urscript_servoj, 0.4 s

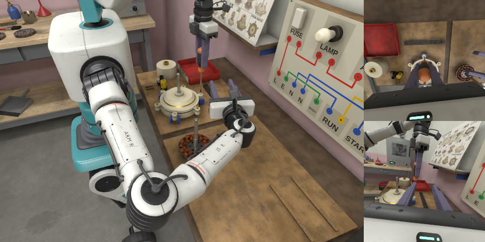R joints 11 80 -24 114 -12 45 -97, 425 -175 209, 28 96 -6, 96 -28 1, 55. L joints 123 8 -105 86 123 -85 77, 424 -12 215, 0 0 -100, 9 -100 0, 29. Torso joints 362. Base. Camera 68 -761 649, 25 70 -67, 94 -35 -2
servoj([0.1980, 1.3888, -0.4216, 1.9891, -0.2122, 0.7907, -1.7000]) # right
rq_move(146) # right
servoj([2.1445, 0.1468, -1.8239, 1.4962, 2.1495, -1.4769, 1.3357]) # left
rq_move(198) # left
set_torso([0.362])
set_base([0.000, 0.000, 0.0000])

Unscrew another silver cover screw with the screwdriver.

servoj([0.2003, 1.3898, -0.4210, 1.9901, -0.2122, 0.7904, -1.6963]) # right
servoj([2.0541, 0.1684, -1.7066, 1.4998, 2.0462, -1.5590, 0.5566]) # left
rq_move(255) # left
set_torso([0.361])
set_base([0.000, 0.000, 0.0003])
